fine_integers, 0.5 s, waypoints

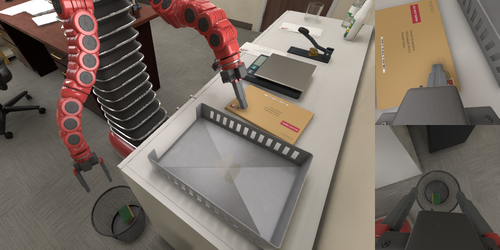R 313 -499 580, 38 -17 -91, -41 -91 0, 80. L 685 -34 877, 55 -14 -82, -24 -97 0, 0. Camera 831 -538 1335, -41 52 -75, 80 60 -2
31348,-49858,58015,29151,-6200,6441,8000,68507,-3445,87669,29063,-3533,9091,0

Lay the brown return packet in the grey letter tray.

34280,-45896,57604,28255,-4414,6400,8000,61671,-5132,87575,29301,-3905,8366,0
